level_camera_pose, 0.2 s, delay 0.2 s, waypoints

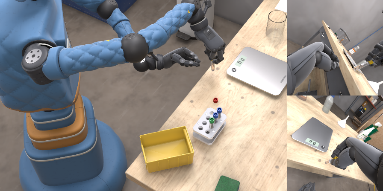R 166 1319 1215, 0 100 0, 68 0 -74, 6, tips 17 34 123, 24 54 124, 6 60 125, -13 42 57. L 106 1427 1287, 82 0 -58, -58 0 -82, 0, tips 17 -41 123, 24 -52 125, 6 -50 124, -13 -41 61. Camera 1409, -6 78 62, 100 7 0
R542830554500600500568500426006t500500500i500500500m500500500r500500500 L527857572582500442442500418000t500500500i500500500m500500500r500500500

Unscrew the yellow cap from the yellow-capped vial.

R542830556501600500567500426000t500510497i500497499m500493497 L526857572t501498499i500502499m500501500
